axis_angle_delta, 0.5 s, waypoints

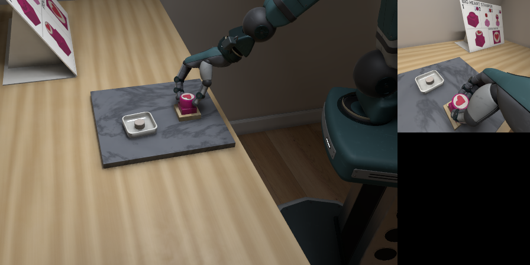R 507 88 61, 21 50 -84, 84 -54 -11, 31, tips 15 24 124, 22 70 125, 4 70 124. Camera 418 901 628, 5 -77 -64, -99 -11 5

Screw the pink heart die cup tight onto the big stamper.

position: -0.1 0.0 -0.2; rotation: 0.65 -0.39 -0.65 4.3; gripper: 1.7; thumb: 0.0 0.3 0.0; index: 0.0 -0.2 0.0; middle: 0.0 -0.1 0.0
